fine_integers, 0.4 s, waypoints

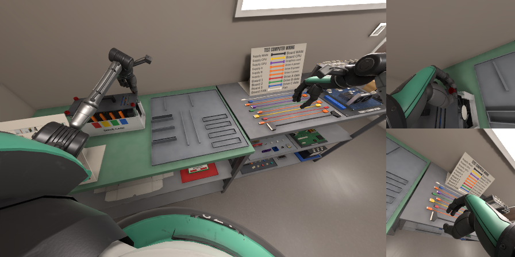R 609 -274 236, 0 -1 -100, 96 27 -1, 28, tips 15 25 124, 24 68 125, 7 68 125, -10 40 66, -21 39 60. L 561 486 182, -1 2 -100, -65 -76 -1, 11, tips 15 -32 124, 24 -56 125, 6 -60 125, -10 -40 65, -21 -39 59. Base. Head 17 49. Camera 85 23 571, 61 19 -77, 28 -96 -1
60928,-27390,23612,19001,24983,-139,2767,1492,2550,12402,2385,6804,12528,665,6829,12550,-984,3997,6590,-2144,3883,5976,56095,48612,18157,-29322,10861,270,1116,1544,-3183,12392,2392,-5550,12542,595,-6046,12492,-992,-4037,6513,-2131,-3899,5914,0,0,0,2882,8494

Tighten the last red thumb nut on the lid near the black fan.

60893,-27459,23648,19061,24952,-114,2696,1507,2501,12403,2379,6737,12525,662,6808,12554,-990,4004,6565,-2104,3932,5943,56114,48502,18298,-21410,22884,278,0,1600,-4363,12044,2246,-4965,12301,599,-5390,12268,-1021,-4033,6086,-2033,-4005,5429,0,41,3,2874,8468
